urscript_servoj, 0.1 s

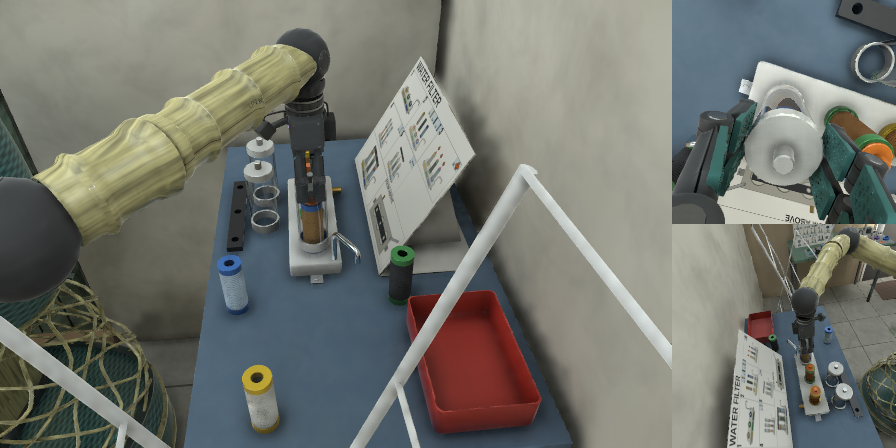R joints 114 21 80 91 -67 -89 -123, 734 64 182, 0 0 -100, -20 98 0, 56. Torso joints 439. Camera 870 -714 721, -9 77 -63, 100 9 -3
servoj([1.9984, 0.3602, 1.3992, 1.5942, -1.1712, -1.5488, -2.1472])
rq_move(127)
set_torso([0.439])

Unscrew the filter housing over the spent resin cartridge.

servoj([1.9618, 0.3669, 1.4451, 1.5957, -1.2021, -1.5723, -2.5012])
rq_move(158)
set_torso([0.441])
